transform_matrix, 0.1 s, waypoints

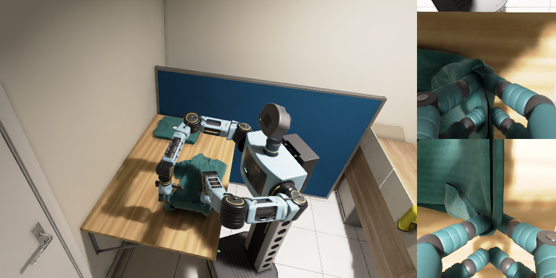R 504 -143 175, -1 -1 -100, 49 87 -1, 1, tips 18 -4 129, 19 13 132, -19 8 130, -19 -4 127. L 318 -37 175, 0 0 -100, 50 87 0, 0, tips 19 4 132, 19 -11 132, -19 -7 132, -19 9 131. Base. Camera 648 689 1259, -30 -72 -62, -94 32 8
right matrix: -0.870 0.493 -0.007 0.504 0.493 0.870 -0.009 -0.143 0.001 -0.011 -1.000 0.175; gripper: 0.001; thumb: 0.018 -0.004 0.129; index: 0.019 0.013 0.132; middle: -0.019 0.008 0.130; ring: -0.019 -0.004 0.127
left matrix: -0.869 0.495 -0.004 0.318 0.495 0.869 -0.002 -0.037 0.003 -0.004 -1.000 0.175; gripper: 0.000; thumb: 0.019 0.004 0.132; index: 0.019 -0.011 0.132; middle: -0.019 -0.007 0.132; ring: -0.019 0.009 0.131
base: 0.000 0.000 0.000

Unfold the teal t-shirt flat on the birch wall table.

right matrix: -0.865 0.501 0.001 0.524 0.501 0.865 -0.004 -0.104 -0.003 -0.003 -1.000 0.128; gripper: 0.000; thumb: 0.018 0.002 0.126; index: 0.019 0.004 0.129; middle: -0.019 0.003 0.127; ring: -0.019 0.002 0.123
left matrix: -0.868 0.496 0.003 0.338 0.496 0.868 -0.001 0.003 -0.003 0.001 -1.000 0.127; thumb: 0.019 -0.028 0.109; index: 0.019 0.033 0.096; middle: -0.019 0.035 0.095; ring: -0.019 -0.032 0.096
base: 0.000 -0.001 0.000
